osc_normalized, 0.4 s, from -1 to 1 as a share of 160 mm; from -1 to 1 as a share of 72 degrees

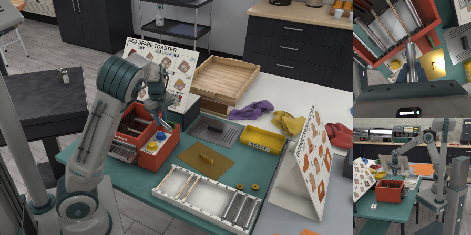R 414 301 205, 9 2 -100, 96 26 9, 23. Base. Camera 136 -634 913, 28 77 -58, 94 -35 0

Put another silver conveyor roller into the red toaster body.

[-0.187, 0.542, 0.044, 0.010, -0.015, 0.220, 0.73, 0.000, 0.000, 0.000]
